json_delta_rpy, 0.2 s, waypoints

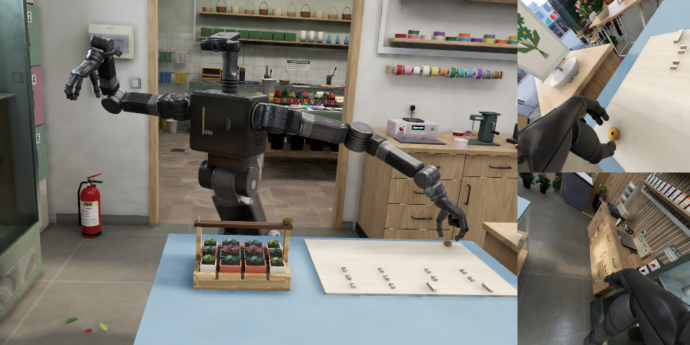R 324 -437 447, 0 0 -100, 100 0 0, 96, tips 15 -12 123, 21 106 124, 4 106 125, -13 107 122, -28 104 102. L -79 894 50, 0 0 -100, 6 -100 0, 38, tips 16 -20 124, 24 -74 125, 6 -73 126, -10 -40 66, -21 -40 59. Base. Camera 1631 989 657, -86 -44 -26, -46 88 5

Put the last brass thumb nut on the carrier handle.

{"right": {"position": {"x": -0.4, "y": -0.3, "z": 0.0}}, "left": {"position": {"x": 0.2, "y": -0.8, "z": -1.4}, "rotation": {"roll": 0.1, "pitch": 0.1, "yaw": 0.0}, "thumb": {"thumb_x": 0.4, "thumb_y": 0.2, "thumb_z": 0.0}, "index": {"index_x": 0.0, "index_y": -0.5, "index_z": 0.0}, "middle": {"middle_x": 0.0, "middle_y": 0.1, "middle_z": 0.0}, "ring": {"ring_x": 0.0, "ring_y": 0.0, "ring_z": -0.2}, "little": {"little_x": 0.2, "little_y": 0.0, "little_z": 0.1}}, "base": {"forward": -0.1, "left": 0.0, "turn_left": 0.0}}
